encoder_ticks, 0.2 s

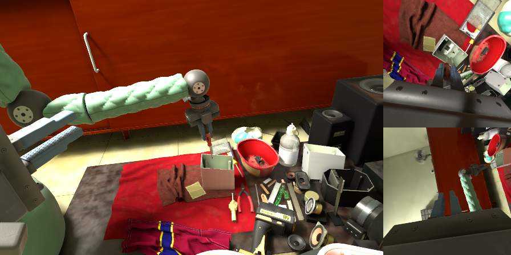R joints -9 5 15 123 89 -72 26, 590 -213 598, 51 86 0, 0 0 -100, 14. L joints 19 -8 11 76 -11 -88 100, 803 243 252, 10 1 -99, 94 32 10, 16. Torso joints 410. Camera 756 -497 749, -1 85 -52, 99 -6 -10
1948,2100,2220,3446,3056,1224,2348,14,2269,1956,2173,2913,1924,1052,3184,16,410

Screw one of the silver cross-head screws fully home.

1949,2100,2220,3446,3056,1224,2349,14,2290,1950,2208,2896,1907,1042,3294,6,410
